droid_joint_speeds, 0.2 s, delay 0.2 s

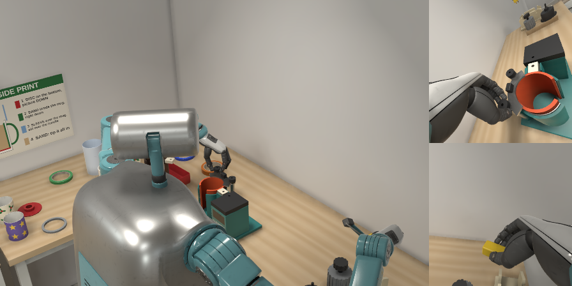R joints 25 61 -9 115 61 -52 55, 537 -301 243, 29 59 -75, 95 -25 17, 19, tips 16 29 124, 21 63 125, 4 62 125. L joints 93 70 -94 80 118 -55 -49, 525 405 164, 0 0 -100, -66 75 0, 20, tips 17 -29 124, 24 -64 125, 6 -65 125. Torso joints 325. Base. Camera -453 -962 1172, 51 72 -47, 80 -60 -5

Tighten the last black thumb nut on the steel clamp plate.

[0.00, 0.00, 0.00, 0.00, 0.00, 0.00, 0.00, 0.96, 0.000, 0.000, 0.000, 0.000, 0.000, 0.000, 0.000, 0.000, 0.000, -0.01, 0.00, 0.00, 0.00, 0.00, 0.01, 0.00, 0.94, 0.009, 0.042, 0.011, 0.004, -0.015, 0.004, 0.001, -0.020, 0.006, 0.000, 0.000, 0.000, 0.00]
